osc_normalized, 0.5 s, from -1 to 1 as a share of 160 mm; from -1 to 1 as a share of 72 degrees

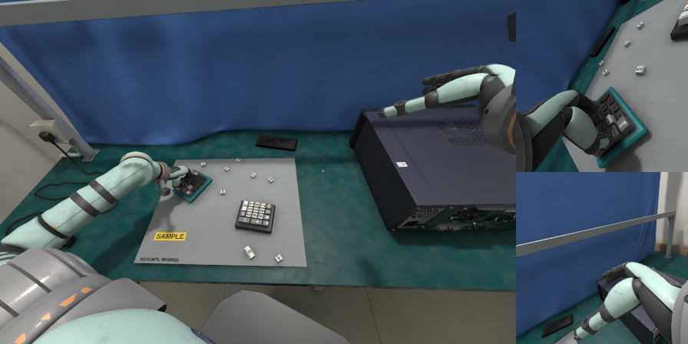R 450 -38 440, 44 70 -56, 86 -51 4, 81, tips 13 -10 103, 18 89 104, 3 90 105. L 379 465 45, -5 1 -100, -100 8 5, 0, tips 15 -30 91, 16 -45 92, 5 -37 62. Base. Camera 142 37 594, 55 31 -77, 43 -90 -6

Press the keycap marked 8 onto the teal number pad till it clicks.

[0.000, 0.000, 0.000, 0.000, 0.000, 0.000, -1.00, 0.000, 0.000, 0.000, 0.000, 0.000, 0.000, 0.000, 0.000, 0.000, 0.003, 0.001, -0.011, -0.002, -0.001, 0.049, 0.99, 0.000, -0.005, -0.005, 0.000, 0.000, 0.000, 0.000, 0.000, 0.000, 0.000, 0.000, 0.000]
